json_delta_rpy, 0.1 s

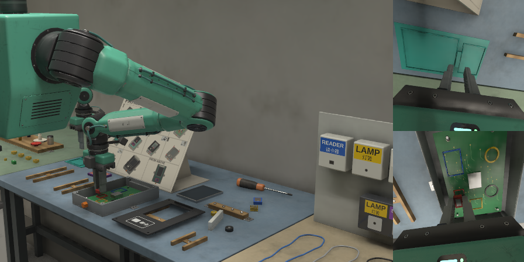R 335 49 45, 1 0 -100, 0 -100 0, 17. L 561 458 67, 0 1 -100, -100 0 0, 23. Base. Camera -654 -1344 638, 70 68 -23, 70 -72 0

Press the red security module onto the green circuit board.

{"right": {"position": {"x": 0.5, "y": -0.5, "z": 0.1}, "grip": 0.00}, "left": {"position": {"x": 0.0, "y": -0.5, "z": 0.3}}}
